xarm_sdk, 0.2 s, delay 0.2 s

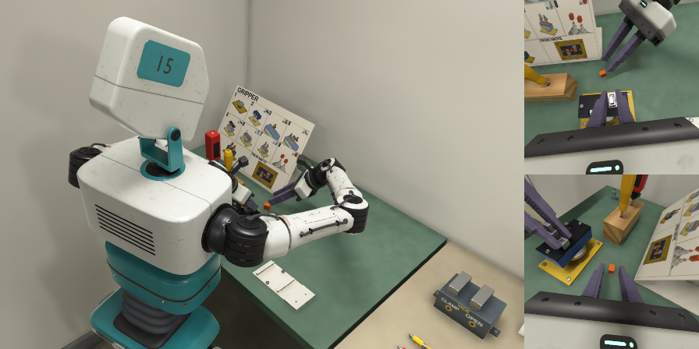R 553 -48 63, -8 71 -69, 99 12 0, 34. L 434 -22 101, 60 -13 -79, -21 -98 0, 19. Base. Camera -569 -616 1068, 71 39 -59, 51 -86 4
right.set_servo_cartesian([552.8, -47.8, 62.5, -179.7, -46.0, 96.4])
right.set_gripper_position(225)
left.set_servo_cartesian([433.7, -21.9, 101.5, -179.9, -37.7, -12.1])
left.set_gripper_position(129)
base.move(0.0, 0.0, 0.0)

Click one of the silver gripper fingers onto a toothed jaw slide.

right.set_servo_cartesian([553.0, -47.5, 62.6, -179.8, -46.1, 96.4])
left.set_servo_cartesian([435.1, -22.1, 100.5, -180.0, -37.6, -11.5])
left.set_gripper_position(228)
base.move(-0.2, 0.0, 0.0)
